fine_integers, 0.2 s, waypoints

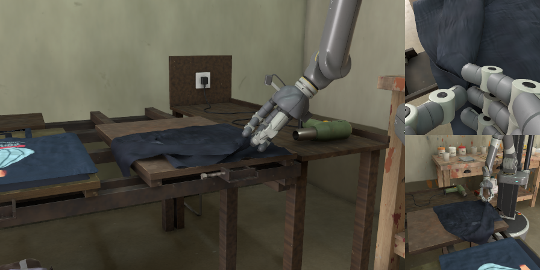R 500 -114 48, 66 17 -73, 25 -97 0, 0, tips 0 -18 173, 30 -4 175, 0 2 178, -30 -3 175. Camera 336 964 302, 28 -94 -22, -96 -28 0
50011,-11373,4787,-28227,-3556,-11069,0,0,-1814,17282,3034,-383,17501,0,223,17788,-3034,-338,17530

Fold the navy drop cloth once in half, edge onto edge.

48176,-12726,4869,-27631,-5142,-10697,0,0,-1493,17183,3034,-411,17485,0,-341,17534,-3034,-363,17476
